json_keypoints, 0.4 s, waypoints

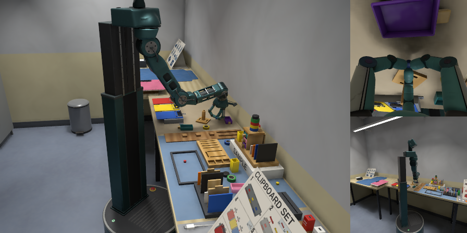R 269 437 825, -20 -1 -98, 6 -100 0, 8, tips 0 -12 137, 11 6 136, -10 6 136. Base. Camera 1026 -1090 1569, -53 75 -40, 81 58 1
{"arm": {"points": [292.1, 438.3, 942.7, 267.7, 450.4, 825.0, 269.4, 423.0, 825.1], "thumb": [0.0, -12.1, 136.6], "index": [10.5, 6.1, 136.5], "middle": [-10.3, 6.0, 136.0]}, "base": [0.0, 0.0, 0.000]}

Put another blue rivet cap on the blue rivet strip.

{"arm": {"points": [276.0, 366.2, 973.6, 250.5, 373.3, 856.1, 253.1, 353.5, 856.0], "thumb": [0.0, -5.1, 131.7], "index": [2.7, 1.2, 130.7], "middle": [-2.2, 0.9, 129.9]}, "base": [0.1, 0.0, 0.000]}
